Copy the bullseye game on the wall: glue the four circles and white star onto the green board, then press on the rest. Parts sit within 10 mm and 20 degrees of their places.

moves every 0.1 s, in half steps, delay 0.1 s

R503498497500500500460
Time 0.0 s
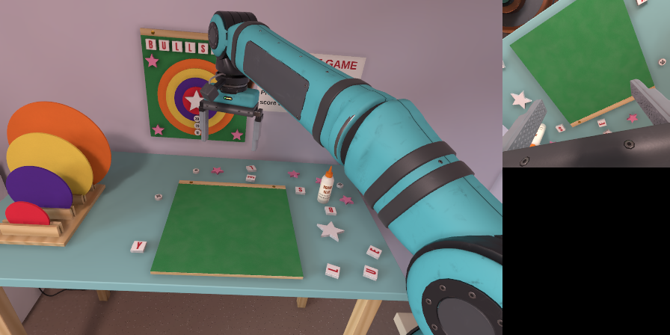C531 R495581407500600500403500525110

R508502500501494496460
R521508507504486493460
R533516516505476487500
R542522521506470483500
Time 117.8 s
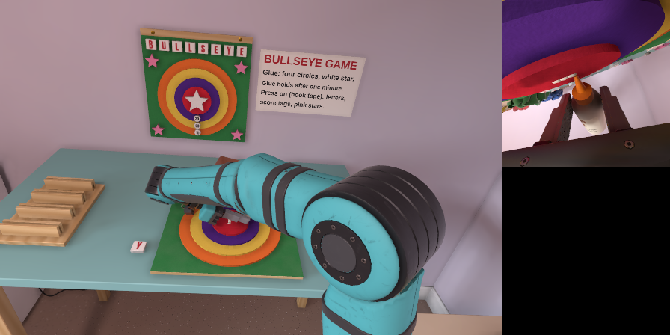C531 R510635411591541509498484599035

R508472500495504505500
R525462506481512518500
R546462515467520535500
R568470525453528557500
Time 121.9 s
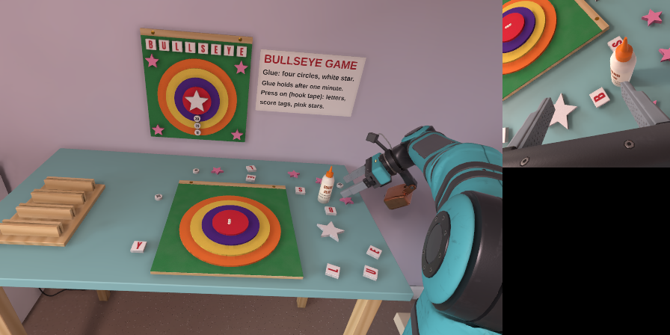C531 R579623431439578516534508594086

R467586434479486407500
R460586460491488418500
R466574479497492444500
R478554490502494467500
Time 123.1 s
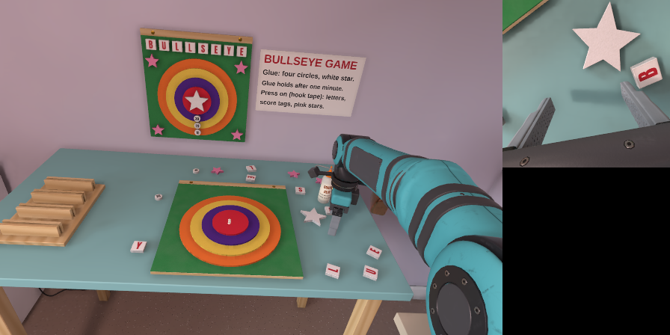C531 R571643416500600500528500596086

R493496504500510500500
R482494514500522500500
R463488532500544500500
R447486547500562500500
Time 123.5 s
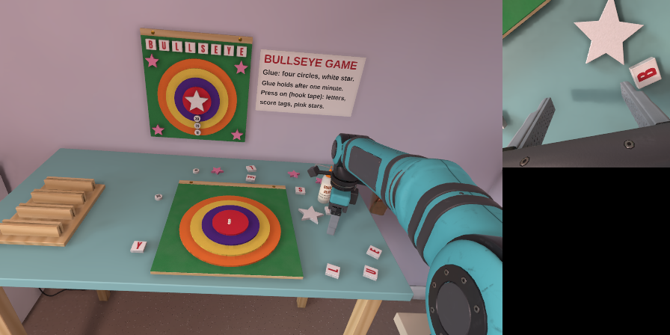C531 R570643417500600500532500595086

R439488557500574500500
R438494559500576500500
R452504546500560500500
R466512529500540500500
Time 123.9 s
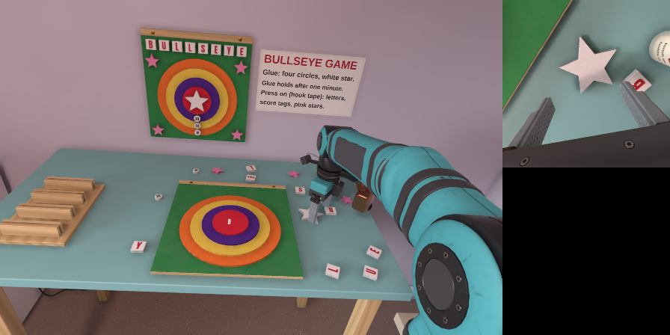C531 R561642426500600500565500576086

R485512513502520500500
hold
hold
hold
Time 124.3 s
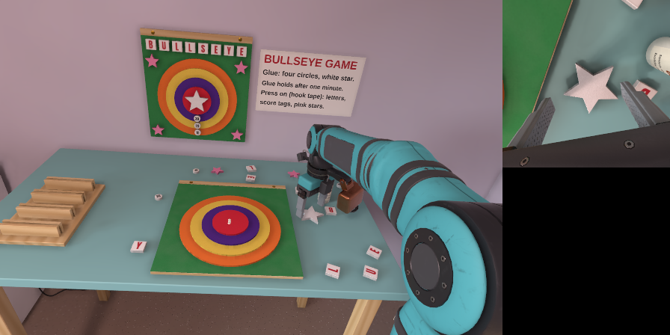C531 R557644430501600500577500563086

R499510498500500502500
R499522498
R499530498
R500530498
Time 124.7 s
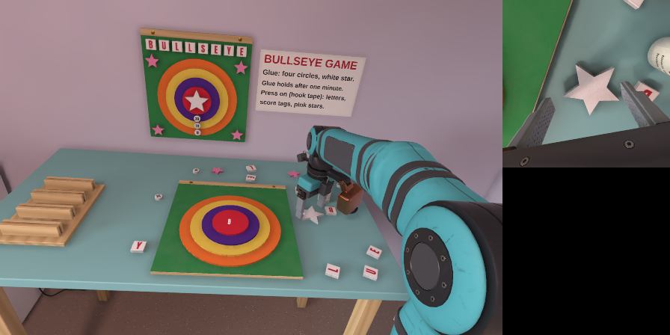C531 R557645430500600500577500563086

hold
R500508498
hold
R500498498500498500460
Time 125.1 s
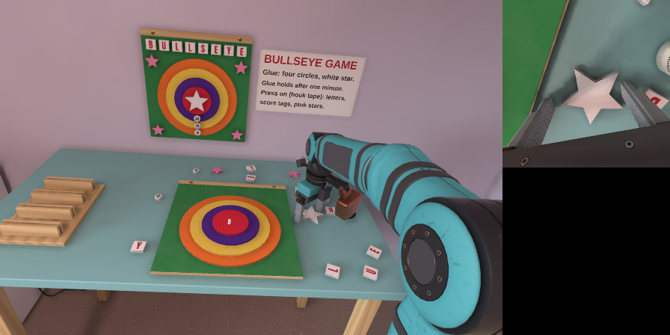C531 R557649430500600500577500563086

R500498498500498500460
R500498498500500500460
R500498498500500500478
hold
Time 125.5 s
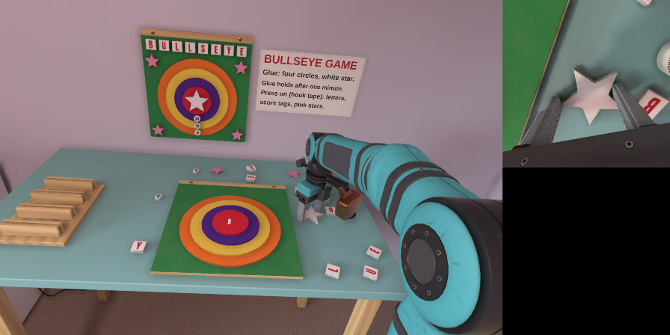C531 R557649430500600500577500564065

hold
hold
hold
hold
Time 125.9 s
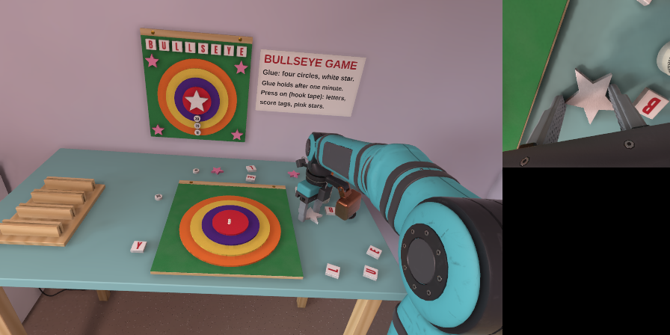C531 R557649430500600500577501564055

hold
hold
hold
hold
R500498498500500500495
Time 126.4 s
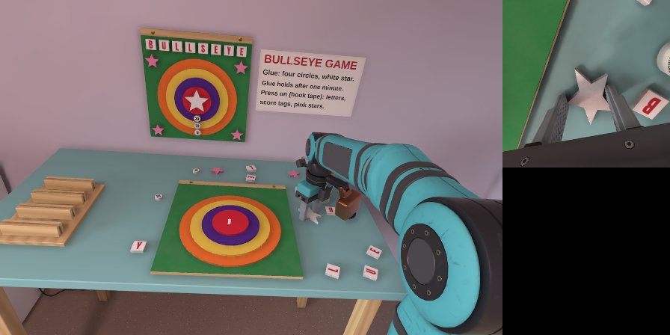C531 R557649430500600500577501564048

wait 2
R500480498
R493462496
R466444486500496500500
R432436473500492500500
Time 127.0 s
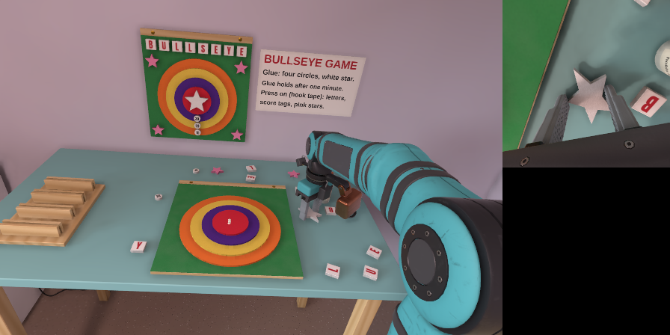C531 R557647430500600500577501564047

R391442459500486500500
R360452448500482500500
R341464441500478502500
R332476437500476502500
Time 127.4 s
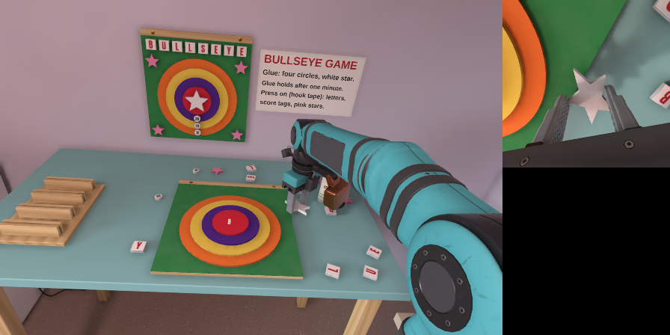C531 R542638425500600500573500568047

R330484436500476502500
R332492437500478502500
R347502442500480502500
R372514450500484502500
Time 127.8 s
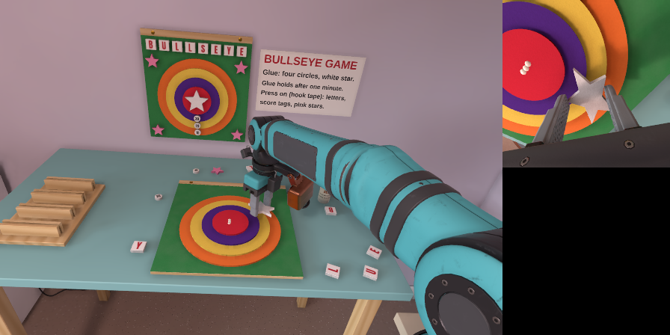C531 R515635415501600500563500577047

R414526465500488502500
R451532480
R480530491500496502508
R495524495
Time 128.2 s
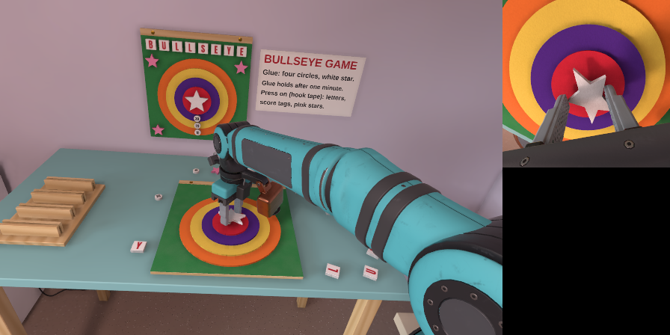C531 R498638408501600500557500582047

hold
hold
hold
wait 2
R500502498500500500529
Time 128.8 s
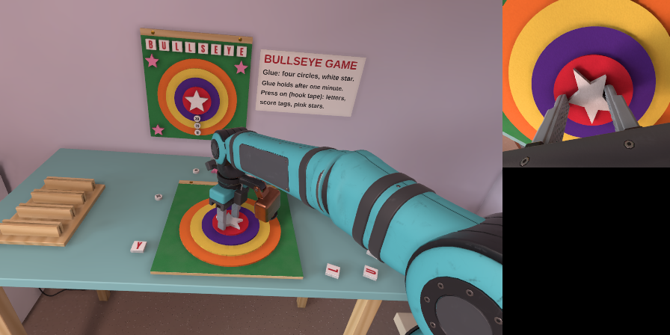C531 R497641408500600500557500582047

hold
hold
hold
R502490499
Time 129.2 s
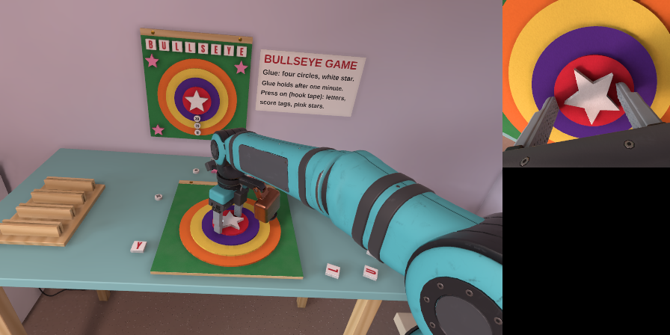C531 R496641408500600500557500582076

R502474499
R509446504500488502476
R518412511497466505500
R534388521496438509500
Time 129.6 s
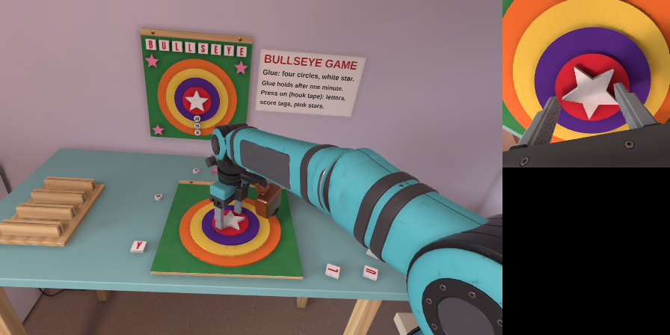C531 R497637408500600499554501584059

R544376529495412513500
R556384532496396516500
R567398531500388518500
R579422523502386519500
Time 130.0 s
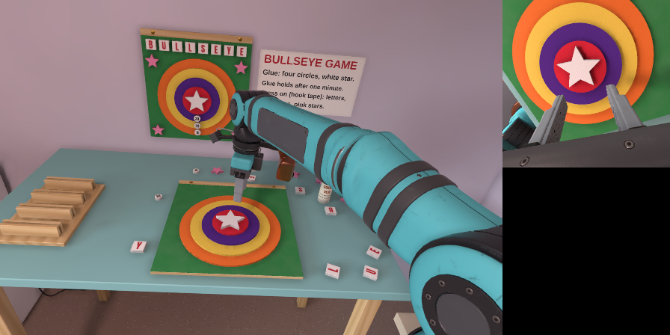C531 R504618413494600495508506599052

R592444510505388522500
R606470495509392523500
R620496482511396523500
R625518477515398524500
